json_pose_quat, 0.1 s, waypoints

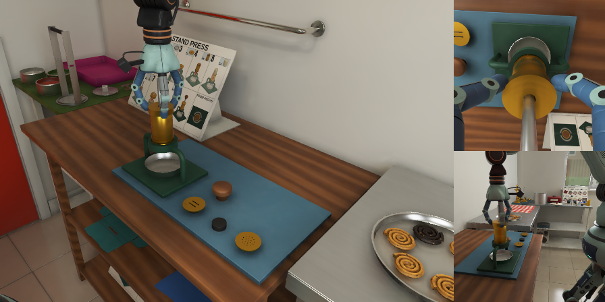R 514 80 999, -1 0 -100, 67 74 0, 54, tips 0 -36 146, 30 18 146, -30 17 146. Base. Camera -71 -401 1312, 77 40 -50, 48 -88 4
{"arm": {"position": [0.514, 0.080, 0.999], "rotation": [0.005, -0.358, -0.934, 0.000], "gripper": 0.054, "thumb": [0.000, -0.036, 0.146], "index": [0.030, 0.018, 0.146], "middle": [-0.030, 0.017, 0.146]}, "base": [0.000, 0.000, 0.000]}

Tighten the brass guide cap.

{"arm": {"rotation": [0.005, -0.556, -0.831, -0.001], "gripper": 0.040, "thumb": [0.000, -0.026, 0.144], "index": [0.020, 0.012, 0.143], "middle": [-0.018, 0.010, 0.143]}, "base": [0.000, 0.001, 0.000]}
